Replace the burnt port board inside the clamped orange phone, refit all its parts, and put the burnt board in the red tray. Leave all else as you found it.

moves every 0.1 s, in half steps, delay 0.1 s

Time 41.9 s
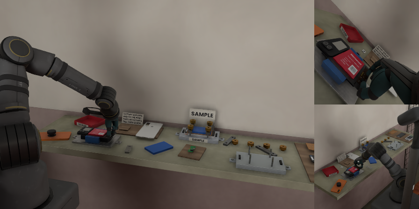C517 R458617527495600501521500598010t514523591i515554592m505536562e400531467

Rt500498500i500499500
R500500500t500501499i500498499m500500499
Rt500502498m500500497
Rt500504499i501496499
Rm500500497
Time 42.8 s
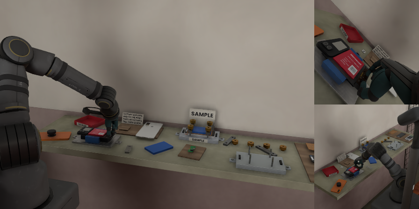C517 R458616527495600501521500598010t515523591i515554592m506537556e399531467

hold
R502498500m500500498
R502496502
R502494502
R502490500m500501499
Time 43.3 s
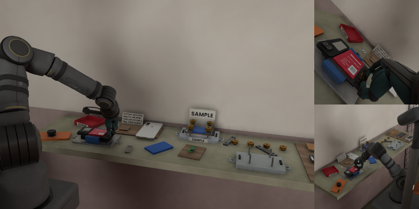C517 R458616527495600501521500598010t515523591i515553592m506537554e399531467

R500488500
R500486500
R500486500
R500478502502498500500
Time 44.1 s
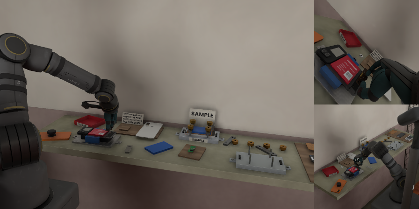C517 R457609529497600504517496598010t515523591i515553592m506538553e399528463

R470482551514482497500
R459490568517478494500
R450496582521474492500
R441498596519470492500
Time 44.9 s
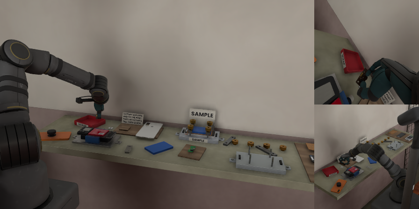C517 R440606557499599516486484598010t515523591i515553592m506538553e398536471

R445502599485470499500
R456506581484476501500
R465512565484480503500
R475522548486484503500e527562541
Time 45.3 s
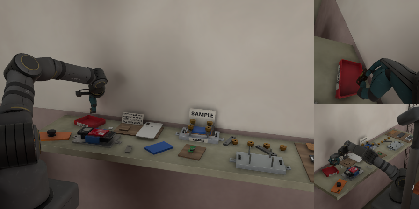C517 R431607573497600506469494595010t515523591i515553592m506538553e401547481

R481532537488484502500e526560535
R487538525490486502500e525554530
R491540516493488504500
R498534509493490504500
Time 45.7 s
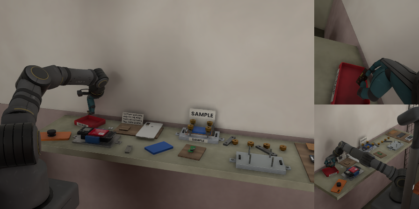C517 R428614577496600499462499592010t515523591i515553592m506538553e405556486

hold
hold
hold
hold
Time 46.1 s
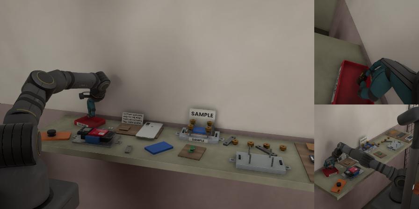C517 R428616577495600498460500592010t515523591i515553592m506538553e407559488

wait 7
R497510495
R494522491502502498500
R494534491
R499538494
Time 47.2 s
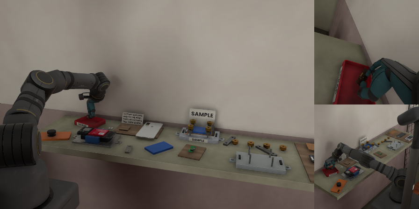C517 R427618577496600498461500592010t515523591i515553592m506538553e405559487

R502534498500500500500
R502524500
R502512500
hold
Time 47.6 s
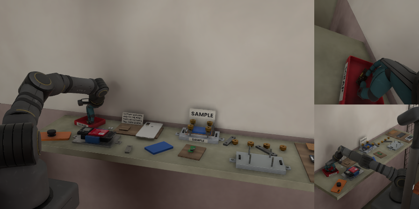C517 R427623576496600498461500592010t515523591i515553592m506538553e405560488

hold
hold
Ri501496498
Rt500501499i500499499
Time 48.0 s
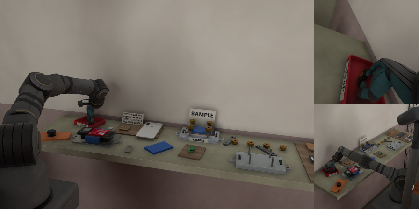C517 R427623576496600498461500592010t515523591i515553592m506538553e405561488

Rt500499500i500501500
Rt500498500
Rt500497500i500502500
Rt499495500i499507500m500499503
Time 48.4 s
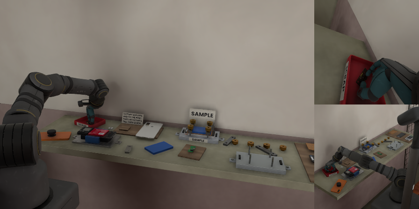C517 R427623576496600498461500592012t514522591i515554592m506538553e405561488

Rt499497500i499506500m500499506
Rm500499506
R500496500m500500505
R500480500m500500504
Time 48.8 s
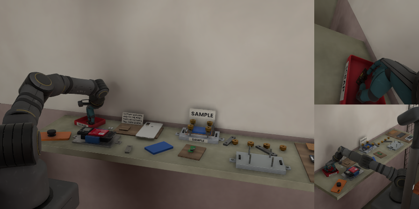C517 R427623576496600498461500592018t514518591i514560592m506536559e405561488

R502460498
R502438498502502500500
R503428495503504497500
R504426491505508497500
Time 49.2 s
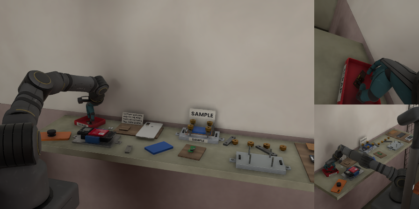C517 R427617576496600499461500592018t513518591i514561592m506536562e404557486

R507428486507508494500
R510434479507508494500
R513440477507508494500
R518448470505508497500
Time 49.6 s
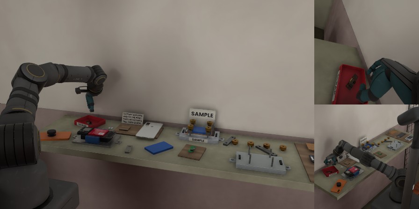C517 R429605574499600503465497594018t513518591i514561592m505536562e400550482

R521452465505508497500
R524458458505508497500
R525462454507508494500
R530470449507508494500
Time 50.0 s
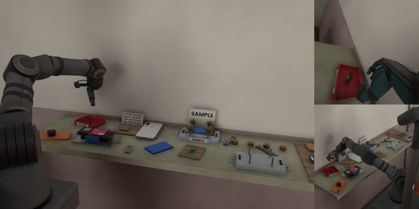C517 R432597568501600507470494595018t513518591i514561592m505536562e397543477

R533474444507508494500
R536482439505508497500
R537486433507510496500
R543492421509510494500
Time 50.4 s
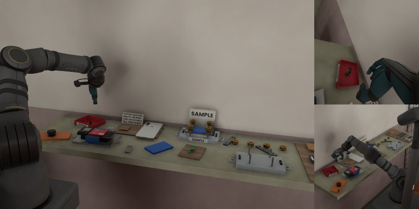C517 R437593559504599511474491596018t513518591i514561592m505536562e395536470

R550496410511512494500
R559498393513514493500
R567500382513516493500
R572500374515518493500
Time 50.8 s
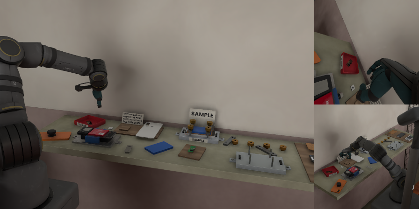C517 R446592544509598518481484597018t513518591i514561592m505536562e395527459

R571502372515518493500e515456427
R570502377515516495500e510468439
R565502384513516495500e503480456
R555500404511512496500e500490471
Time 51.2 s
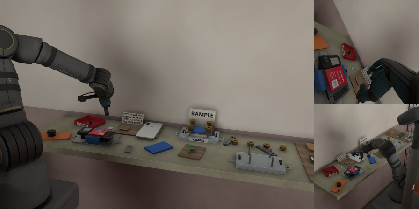C517 R458593524514596525490476596018t513518591i514561592m505536562e397521448

R540500430507510496500
R524500460
hold
hold
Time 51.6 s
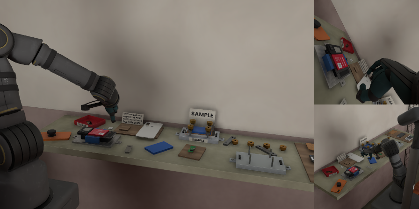C517 R464593512517594529494471596018t513518591i514561592m506536562e397520446

R502500500500500500500
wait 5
R500500502
hold
hold
R501498504
R502490508502498502500
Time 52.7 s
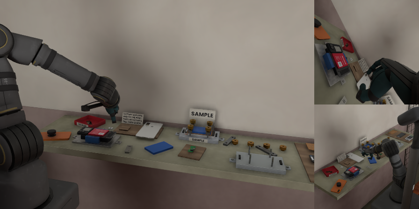C517 R464593512518594529494471596018t513518591i514561592m505536562e397520446

R503474514505496503500e515490485
R507454521508494507500e529484471
R512434528510492508500e544478458
R523416532512490510500e561476450
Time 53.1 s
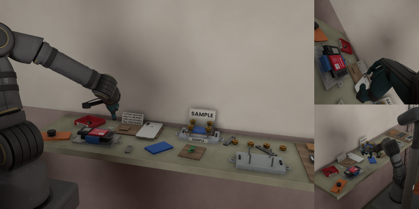C517 R464588514515594532493469595018t513518591i514561592m505536562e400518443

R537404529515490511500e578478443
R558402522513494514500e594482441
R580410512512498516500
R607428502508504517500e624502449
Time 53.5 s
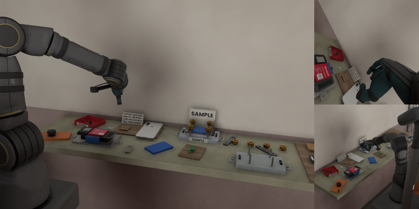C517 R470573519507592539491462592018t513518591i514561592m505536562e415515433

R631454493504510518500
R652490484498516519500
R665532479490522519500
R671572476483528518500
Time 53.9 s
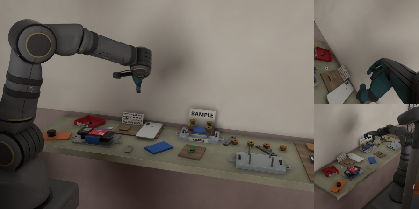C517 R491566518499592540500460592018t513518591i514561592m505536562e438519427

R664606473475530516500
R654634474470532514500e613582529
R635648471466530511500e598586537
R615652472465528507500e582586538
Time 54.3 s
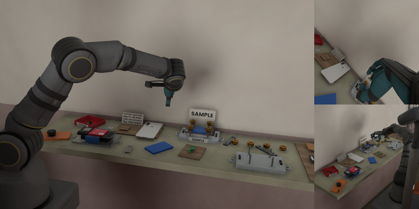C517 R518584513495596527518474595018t513518591i514561592m506536562e458532431

R592644472466524503500e564578540
R571626477469520500500e547568537
R551602481473514500500e533556532
R534574487479510498500
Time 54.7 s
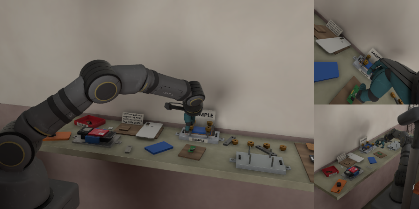C517 R534607508495599509531493595018t513518591i514561592m506536562e468545438

R521544492487506499500
R509520496
R502506500
hold
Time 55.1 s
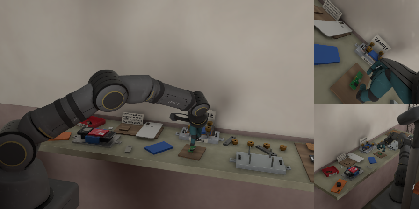C517 R537615506495600502535500594018t513518591i514561592m506536562e469548440

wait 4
R498498500
hold
hold
hold
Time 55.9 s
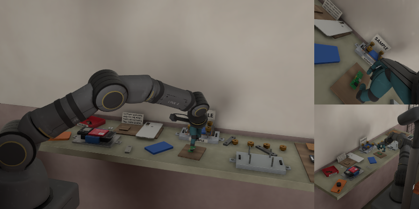C517 R537615506495600502535500594018t513518591i514561592m506536562e469548440

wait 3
R496516501500496500500
R494530499500494500500
R494536499500494500500
R496528501
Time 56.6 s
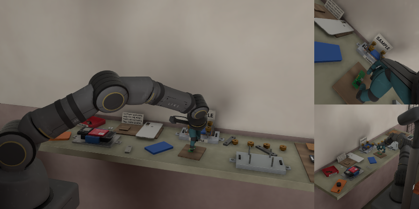C517 R536619506495600502532500595018t513518591i514561592m505536562e470549439

R498520500
R498514500
hold
hold
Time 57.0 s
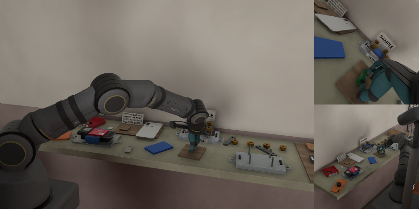C517 R536622506495600502532500595018t513518591i514561592m505536562e470550439

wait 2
Rt501506500i501495500
hold
Ri501495500
Ri500495500
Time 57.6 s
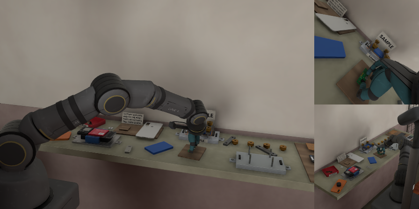C517 R536622506495600502532500595011t514523591i515556592m505536562e470550439

Ri500495500
Rt500497499i500499499
Rt500500498i501498498m500500499
Rt500503498i501497498m500500497
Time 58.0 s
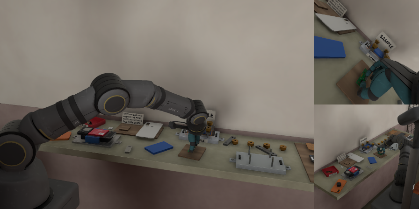C517 R536622506495600502532500595010t514522590i515553591m506536562e470550439

Rt500505499i500495499
Ri500495499m500500497
Ri501494498m500500497
hold
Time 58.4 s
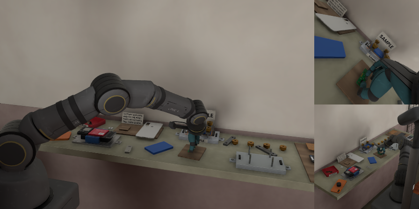C517 R536622506495600502532500595010t514523591i515553592m506536559e470550439

Rt500504498m500500497
hold
R500498502
R500490500m500500498
